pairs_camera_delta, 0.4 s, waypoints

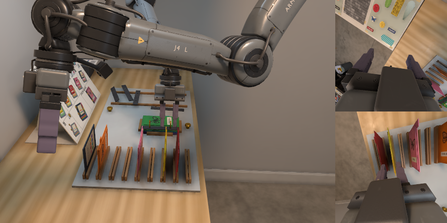R 3 36 1022, -4 99 15, -100 -4 0, 29. L -212 47 564, -14 98 13, -31 -17 93, 94. Base. Camera 1496, 4 -88 -48

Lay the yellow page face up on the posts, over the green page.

R: position x=-10 y=+41 z=+12 rotation rx=+0.0 ry=+0.1 rz=+0.0 | L: position x=+0 y=+0 z=+0 | base forward=+0 left=+0 turn_left=+0.0
